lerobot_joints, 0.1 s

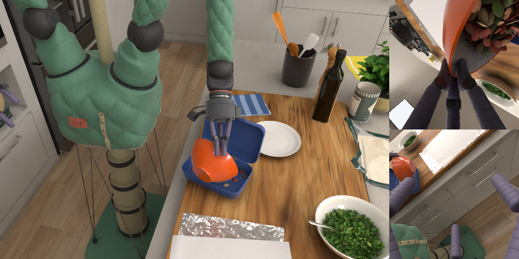R joints 7 -3 33 113 68 45 37, 456 -42 375, 29 83 -47, 96 -27 11, 102. L joints 69 -6 27 133 -61 -38 90, 306 476 236, 72 16 -67, -67 -8 -74, 9. Torso joints 456. Camera 985 541 905, -74 -15 -65, -21 98 1
{"right_j1.pos": 6.8, "right_j2.pos": -2.8, "right_j3.pos": 33.3, "right_j4.pos": 113.0, "right_j5.pos": 68.4, "right_j6.pos": 44.6, "right_j7.pos": 36.9, "right_grip.pos": 100, "left_j1.pos": 68.9, "left_j2.pos": -6.1, "left_j3.pos": 26.9, "left_j4.pos": 133.1, "left_j5.pos": -60.8, "left_j6.pos": -38.2, "left_j7.pos": 89.9, "left_grip.pos": 9, "t1.pos": 455.7}

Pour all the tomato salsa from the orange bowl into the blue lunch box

{"right_j1.pos": 6.8, "right_j2.pos": -2.8, "right_j3.pos": 33.3, "right_j4.pos": 113.0, "right_j5.pos": 68.5, "right_j6.pos": 44.5, "right_j7.pos": 36.9, "right_grip.pos": 100, "left_j1.pos": 74.1, "left_j2.pos": -4.5, "left_j3.pos": 26.1, "left_j4.pos": 133.9, "left_j5.pos": -67.4, "left_j6.pos": -44.5, "left_j7.pos": 93.3, "left_grip.pos": 0, "t1.pos": 455.8}
